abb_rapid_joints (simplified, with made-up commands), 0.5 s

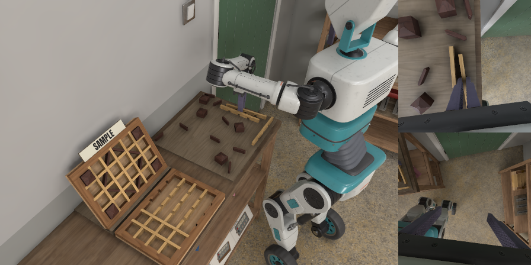R joints -2 116 32 122 -52 99 -137, 297 -326 317, 0 0 -100, 0 -100 0, 128. L joints 95 27 -113 98 -88 69 94, 450 110 26, 0 0 -100, 40 -92 0, 9. Torso joints 329. Base. Camera -425 1073 1070, 57 -46 -68, -63 -78 0
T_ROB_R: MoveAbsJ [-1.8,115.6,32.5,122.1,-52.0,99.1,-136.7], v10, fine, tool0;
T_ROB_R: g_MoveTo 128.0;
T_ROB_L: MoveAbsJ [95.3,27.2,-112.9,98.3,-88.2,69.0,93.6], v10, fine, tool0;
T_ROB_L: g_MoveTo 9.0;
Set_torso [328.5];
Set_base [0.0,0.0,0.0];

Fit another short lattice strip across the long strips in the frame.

T_ROB_L: MoveAbsJ [101.0,35.5,-111.0,106.0,-85.0,73.8,91.4], v150, fine, tool0;
T_ROB_L: g_MoveTo 0.0;
